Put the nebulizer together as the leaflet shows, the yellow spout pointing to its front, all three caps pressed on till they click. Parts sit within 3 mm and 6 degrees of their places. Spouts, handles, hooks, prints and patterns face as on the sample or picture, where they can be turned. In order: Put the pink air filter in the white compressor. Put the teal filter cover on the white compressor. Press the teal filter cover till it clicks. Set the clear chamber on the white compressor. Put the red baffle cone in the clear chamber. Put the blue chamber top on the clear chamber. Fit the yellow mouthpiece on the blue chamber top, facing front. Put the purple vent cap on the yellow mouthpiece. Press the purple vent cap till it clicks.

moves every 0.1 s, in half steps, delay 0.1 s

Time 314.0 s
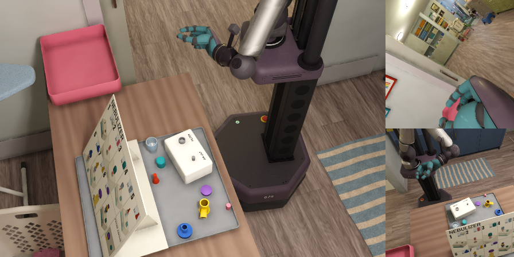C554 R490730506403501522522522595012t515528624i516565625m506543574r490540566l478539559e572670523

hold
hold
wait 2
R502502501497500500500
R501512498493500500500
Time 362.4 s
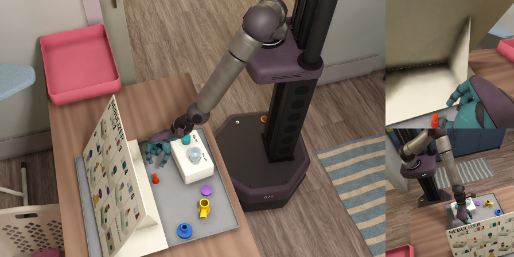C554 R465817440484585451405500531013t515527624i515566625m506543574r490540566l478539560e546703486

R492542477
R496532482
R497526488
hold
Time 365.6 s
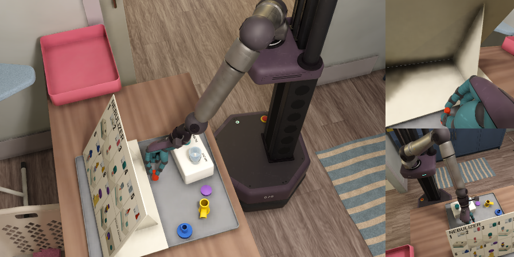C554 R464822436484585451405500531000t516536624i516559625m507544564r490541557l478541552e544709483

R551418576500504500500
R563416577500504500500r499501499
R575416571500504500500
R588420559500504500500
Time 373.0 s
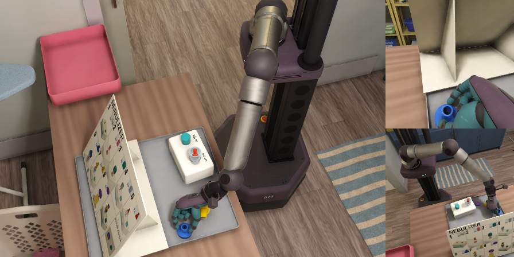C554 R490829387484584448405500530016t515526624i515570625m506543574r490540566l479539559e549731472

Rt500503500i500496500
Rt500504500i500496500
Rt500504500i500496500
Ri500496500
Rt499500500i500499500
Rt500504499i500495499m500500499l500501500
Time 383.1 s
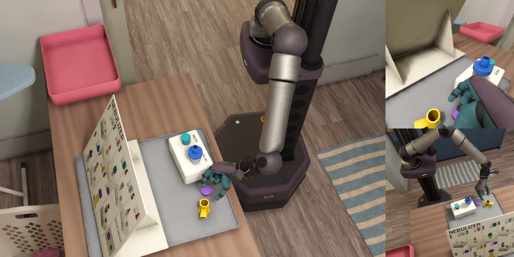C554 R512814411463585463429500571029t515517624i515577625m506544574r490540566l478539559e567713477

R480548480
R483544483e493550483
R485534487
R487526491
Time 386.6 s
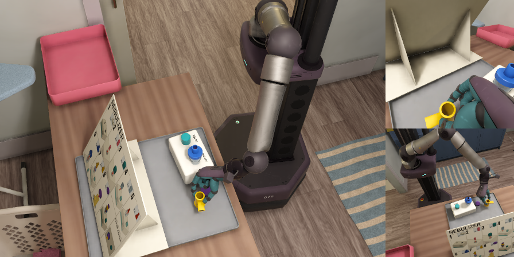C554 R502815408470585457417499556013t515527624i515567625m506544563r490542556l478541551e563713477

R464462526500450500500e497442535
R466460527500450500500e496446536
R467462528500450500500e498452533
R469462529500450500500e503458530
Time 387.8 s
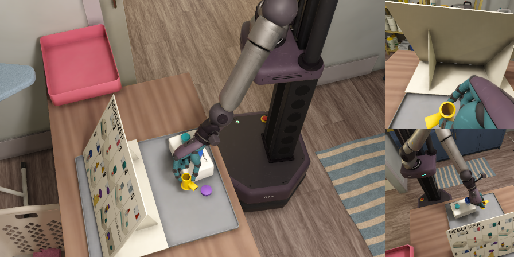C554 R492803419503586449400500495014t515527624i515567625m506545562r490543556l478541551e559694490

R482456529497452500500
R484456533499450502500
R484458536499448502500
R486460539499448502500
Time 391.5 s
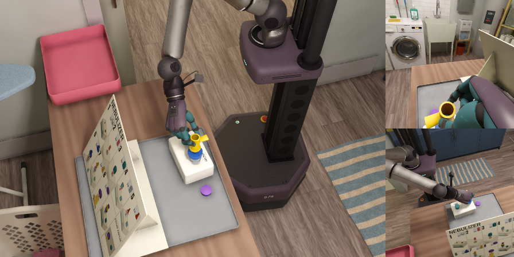C554 R499787445549585480468496405014t516527624i515567625m506545562r490543556l478541551e494704559

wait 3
R503512502
R503522502
R503530502
R502534504500500500500
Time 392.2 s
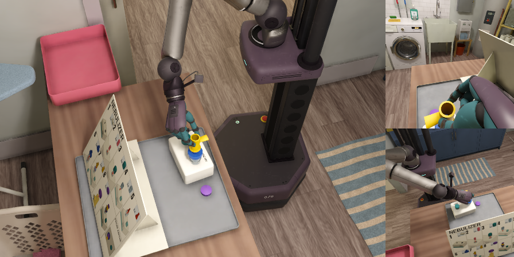C554 R499788445549585480468496405014t517527624i516567625m506545562r490543556l478541551e494705559

R502530504
Rt497515496
hold
hold
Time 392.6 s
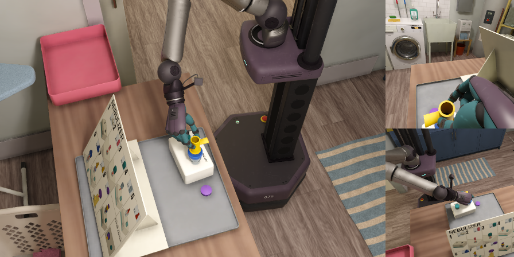C554 R499791445549585479468495405014t518527624i516567625m506545562r490543556l478541551e492707559

R503510502
hold
R503512502t497518494i502482494
R503518502t497520494i502480494
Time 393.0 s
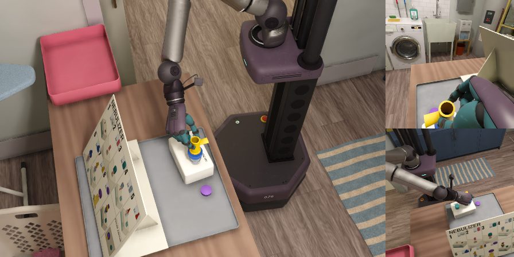C554 R499791445549585479468495405013t518527624i516567625m506545562r490543556l478541551e492707558

R503520502
Rt497519494
hold
hold
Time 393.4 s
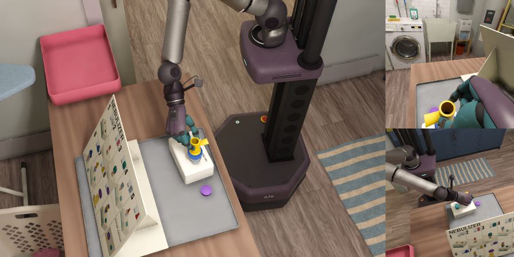C554 R499792444549585480468495405013t518528624i515567625m506545562r490543556l478541551e492708558

hold
R502506504t497514496i503484495
R502504504t499505499i501495499
R502500504t500499500i500501500
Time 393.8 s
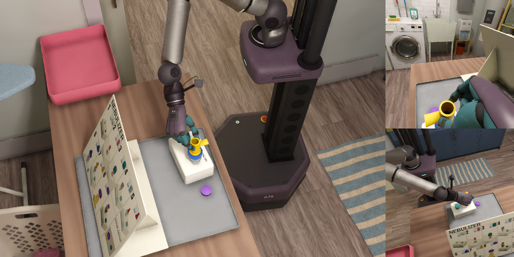C554 R499793444549585480468495405013t518528624i515567625m506545562r490543556l478541551e492708558

R505496504t500497500i499503500
R505486504t500495500i500505500
R505472504500502500500t498488500i500510500m500499505r500500503l500500503
R508458499500510500500t498490500m500499506r500499504l500499503
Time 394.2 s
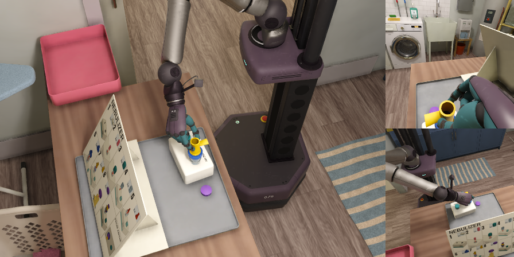C554 R499792445549585480468496405018t518525624i515570625m506545562r490543556l478541551e492707558

R513452492500522500500t498493500i500505500m500501507r500498507l501498506
R521460485500534500500m500500506r499499504l500499504
R525472479500542500500m500500505r499501504l500500503
R528482478500546500500t499500500m500499504r500500502l500500502
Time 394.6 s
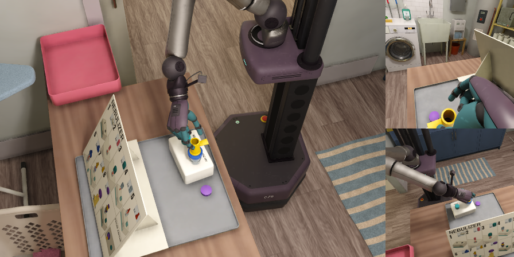C554 R500786443547585475459496409031t516516624i515578625m506545570r490541562l479540556e497699558

R528486475500548497500r500500502
R529490477500550497500
R529492477500550500500m500500501r500499501l501500501
R529496477500550500500r500499501
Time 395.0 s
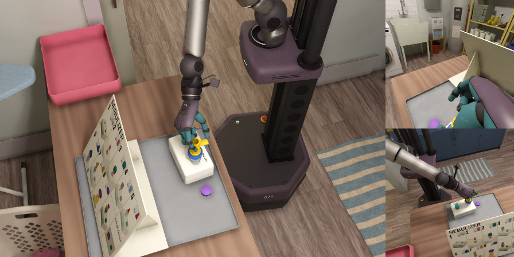C554 R504783439541585466440497420031t515515624i515578625m506544574r490541564l478540558e509687549

R529496477500550500500
R528498475500550500500r500500501l500499501
R528496475500550500500r500500501
R528496475500550500500
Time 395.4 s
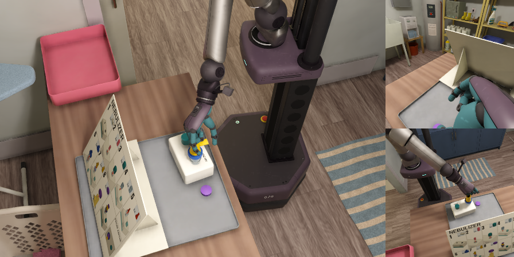C554 R508783434529584455418497443031t515515624i515578625m506544574r490540565l479539559e527677534

R526498477500550500500
R525502479500550500500e603498432
R526508481500550500500
R523514485500550500500
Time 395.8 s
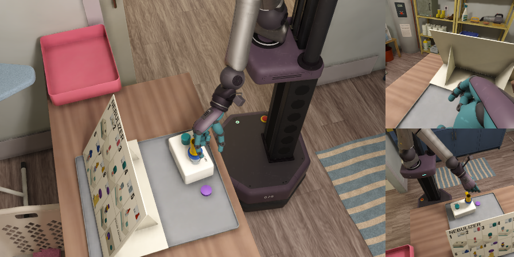C554 R512783429515584448405498468031t515515624i515578625m506544574r490540566l479539560e547674521

R522520486500550500500
R518522488500550500500
R516526492501550498500
R515528493501550498500
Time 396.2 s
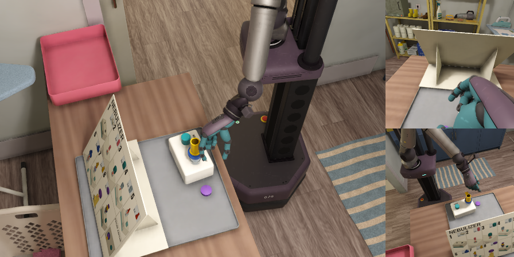C554 R514785426500584446400497495031t515515624i515578625m506544574r490540566l479539560e554676513

R512532497501550498500
R511536498500550500500
R508538499500550500500
R508538499498550499500e513548441
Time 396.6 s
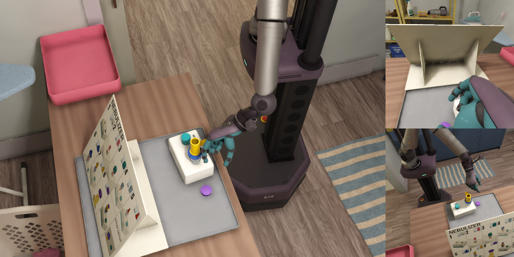C554 R516790425486584448403498523031t515515624i515578625m506544574r490540566l479539560e556681504

R507538497498548499500
R507538497498548499500
R507538497500548500500
R507538497500550500500
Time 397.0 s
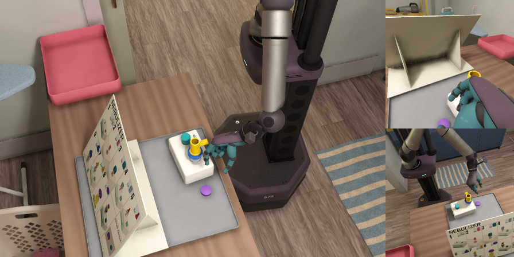C554 R516797425472584453413499549031t515515624i515578625m506544574r490540566l479539560e558689495

R507538497500550500500
R507538497498550499500
R504538498498550499500
R504538498498550499500
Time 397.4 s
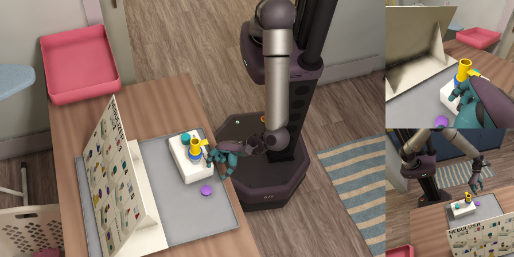C554 R517803424460584463430499571031t515515624i515578625m506544574r490540566l479539560e558698487

R505538496500548500500
R505538496500548500500
R505538496500548500500e499578460
R504536498498550499500e497578463
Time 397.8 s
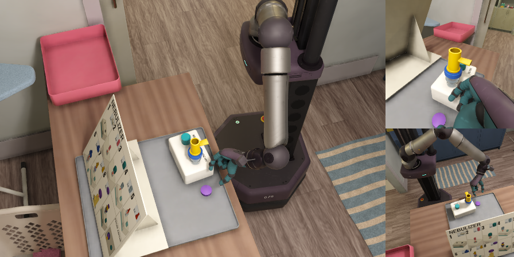C554 R517809424453584473449499586031t515515624i515578625m506544574r490540566l479539560e557709480

R502536497498550499500
R502536497498548499500
R502536497500546500500
R502532497500540500500
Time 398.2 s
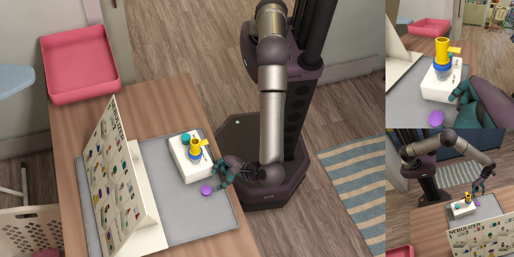C554 R517815423447584488478500598031t515515624i515578625m506544574r490540566l479539560e556722474

R502526497500534500500
R501518498498526499500
R502512501498518499500
hold
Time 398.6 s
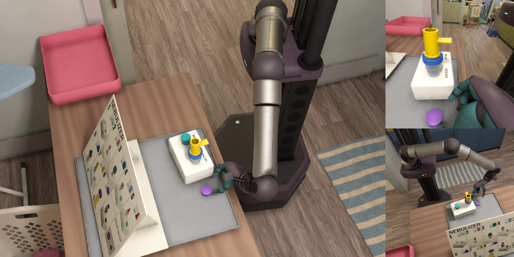C554 R517820423446584499499500600031t515515624i515578625m506544574r490540566l479539560e554734471

hold
hold
hold
R493512503502500501500
R485526504
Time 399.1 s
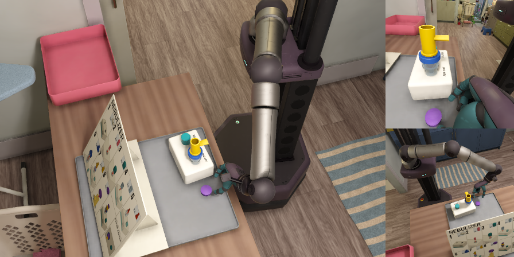C554 R518821423446584501503501600031t515515624i515578625m506544574r490540566l479539560e553736471

R474542506
R469546505
R468548507
R472542505
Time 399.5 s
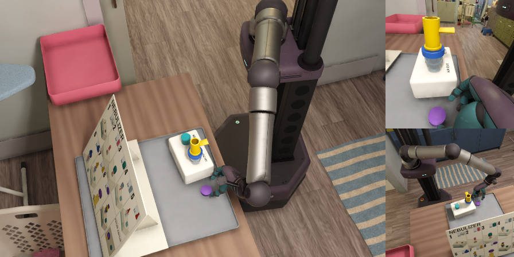C554 R514827423446584502503500600031t515515624i515578625m506544574r490540566l479539560e552741470

R478534504
R483526503
R489514502
hold
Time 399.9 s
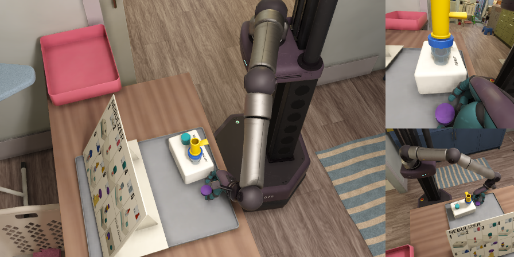C554 R510833424446584502503500600031t515515624i515578625m506544574r490540566l479539560e550748470

hold
R500502503
hold
hold
Rt499504500i500495500
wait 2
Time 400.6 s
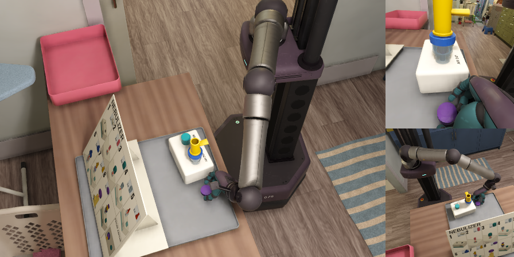C554 R509834423446584502503500600030t516516624i515578625m506544574r490540566l479539560e549749470

Rt499504500i500495500
Rt499504500
Rt499499500i500495500
Ri500495500
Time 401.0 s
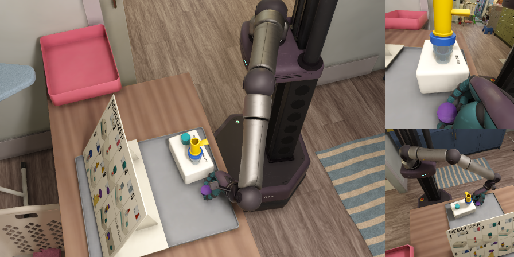C554 R509834423445584502503500600024t516519624i515573625m506544574r490540566l479539560e549749470

Ri500495500
Ri500495500
Ri500495500
Ri500494500
Rt499503500i500496499
Rt500508499i501493498m500500498r500500498l500501498
Rt500513498i501490497m500500497r500500497l501500497
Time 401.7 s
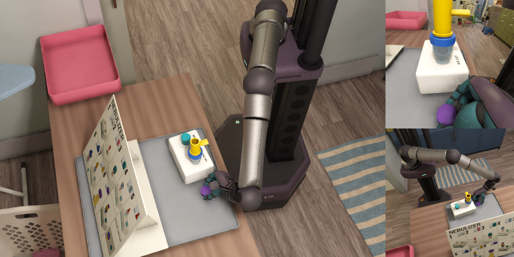C554 R509834424445584502503499600024t516517624i516568626m506544574r490540566l479539560e549749470

Rt500513498i501490497l501501497
Ri501489497m500500497r500500497l501501497
Rm500500497r500500497
Rm500500497l500500498
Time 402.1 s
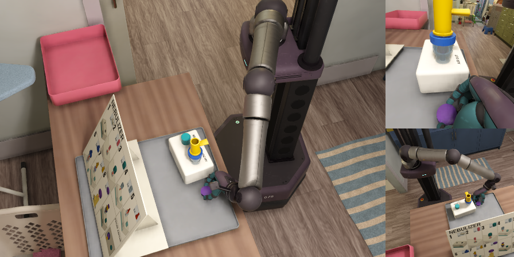C554 R509834423445584502503500600022t516519624i516567625m507544571r490540562l479540556e549749470

Rm500500497r500500497l500500498
hold
R502498504m500500497r500501497l500501498
R502482504
R502460504500498500500i501490498m500500497r500501498l500501498
R500424503500490500500t500511498i501492498m500500497r500501498l500501498e511424505
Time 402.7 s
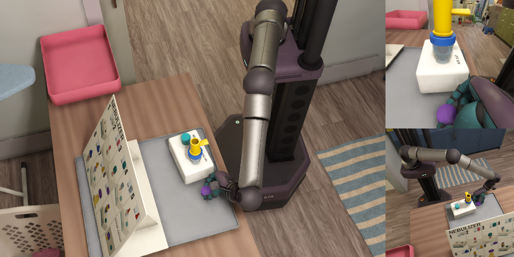C554 R509834424446584502503500600022t516519624i516567625m507544566r490541558l478541553e549748470

R502396504500478500500t500507499i500495499m500501498e516388512
R502372504500468500500t500505499i500495499m500501500r499501500l500500501
R503360507500460500500t500505500m500500502r500500502
R501352508500456500500m500500503l501499502
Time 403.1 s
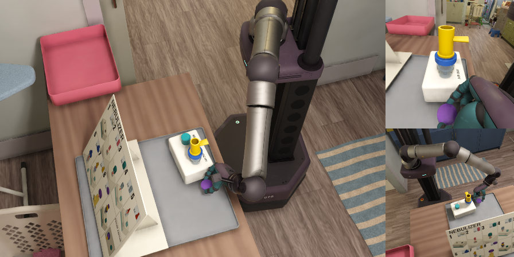C554 R509820423446584497494500600022t516519624i515568625m507545563r490542556l478542551e551732472

R501352508500456500500
R501352513502454501500t500506499e520366568
R498360523500454503500
R495380548500452503500r500500501l500500501
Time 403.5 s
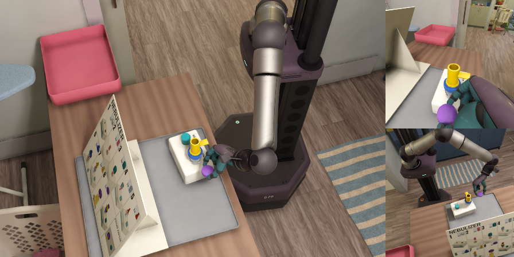C554 R509796424448584483469500595023t515519625i515568625m507544566r490542559l479541553e553708481

R491404575500452500500
R484438604500452500500
R481466622500456500500t500507499i501493499
R484490622500460500500t500508499i501492499r499500499l500500499
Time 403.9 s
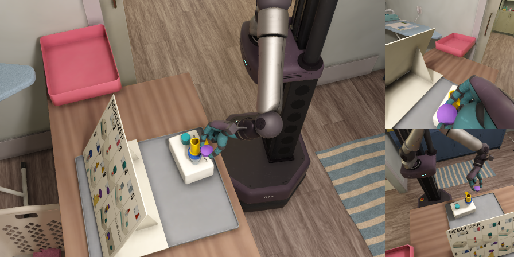C554 R508779433454584470445500583022t515519624i515568625m507544566r490542559l479541554e555686498

R486502606502468501500t500509499i501491498m500500498r499501498
R492514573500476500500t500510498i501490497l500501498
R496520544501482498500t501511498i502489497m500500497r500501498l500501498e509486526
Rt501512498i502489497r500501498
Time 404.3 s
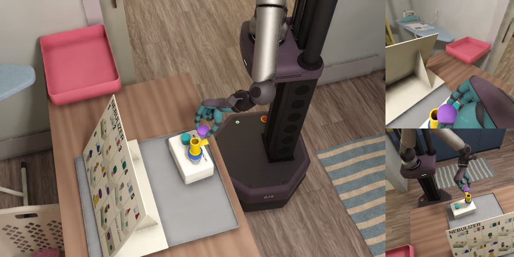C554 R505778450461583461429500571022t515519624i515568625m507544565r490542558l478541553e555675514

Rt500508499i501493499
R500502503t500505499i501496499m500500501
R500500503m500500502r500499501l501499501
Ri501495499m500500503r500499502l501499502
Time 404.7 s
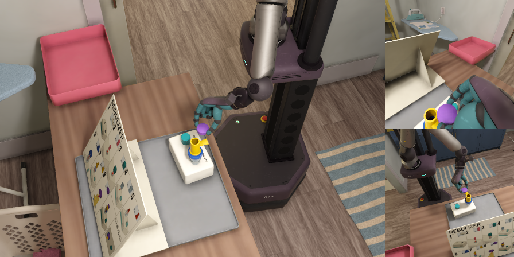C554 R505780452464584460426500567022t515519624i515568625m507544563r490543556l478542551e556674515

hold
R497502498
R487506488
R476510475498500499500
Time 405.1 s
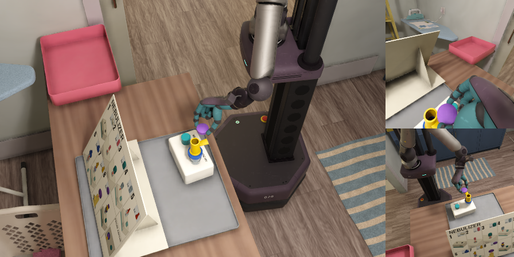C554 R505780452464584460426500567022t515519624i515569625m507544566r490542558l479541553e556675515

R467514467498500496500
R466518468
R473522476
R485522487
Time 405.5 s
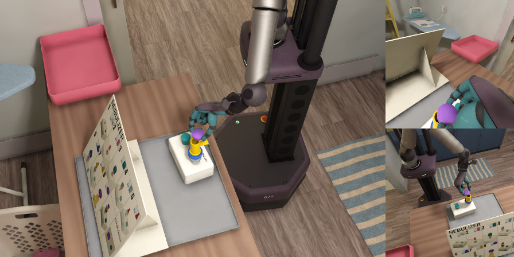C554 R501782448464584459426501567022t515519624i515569625m507544566r490542558l479541553e553677511

R494518495
R500518500
R502518501
R502518501
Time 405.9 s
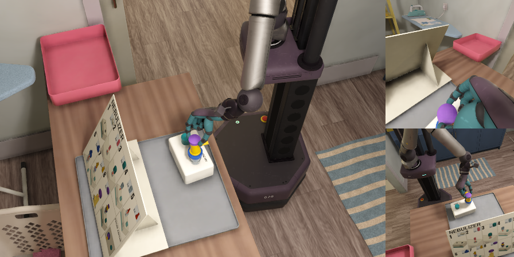C554 R498786445465584459426502567022t515519624i515569625m507544566r490542558l479541553e552680508

hold
hold
hold
Rt500504500i500495499r500500501
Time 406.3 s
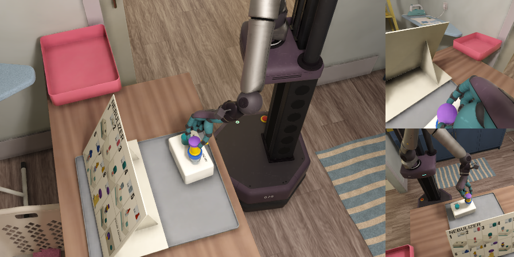C554 R498788445465584459426502567022t516519624i515568625m507544566r490542558l479541553e552681507

R500502503t500501500i500498500r500500501
R500500503t500499500i500501500r500500499
R500498503t500497500i500504500r500500499
R502486501t500495500i500505500
R506474499t500496500
R519468487t500499500i500505500m500499503r500500502l500500502
